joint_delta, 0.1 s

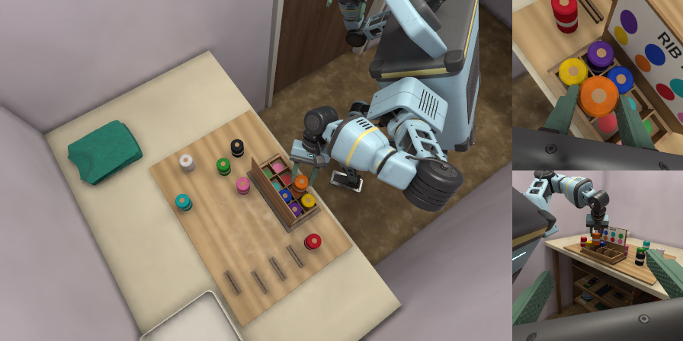R joints 67 7 -1 133 -78 85 -32, 371 -61 243, -12 99 2, 95 11 28, 110. L joints 59 126 -21 134 -89 93 127, 301 538 144, -7 56 -83, 99 13 0, 44. Torso joints 278. Base. Camera 336 867 1051, 11 -31 -94, -93 -38 1

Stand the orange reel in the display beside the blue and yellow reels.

L479480476512464482530490 B500500500
